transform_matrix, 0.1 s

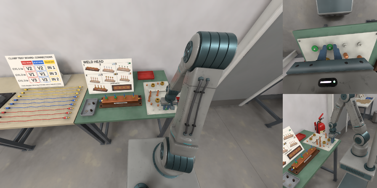R 399 -70 19, 0 0 -100, -2 100 0, 21. Base. Head -2 50. Camera 1 147 678, 65 -3 -76, -4 -100 0
matrix: -1.000 -0.025 -0.001 0.399 -0.025 1.000 0.000 -0.070 0.001 0.000 -1.000 0.019; gripper: 0.021
base: 0.000 0.000 0.000
head: -0.043 0.866

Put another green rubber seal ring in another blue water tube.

matrix: -1.000 -0.025 0.000 0.399 -0.025 1.000 0.000 -0.070 0.000 0.000 -1.000 0.025; gripper: 0.000
head: -0.041 0.866
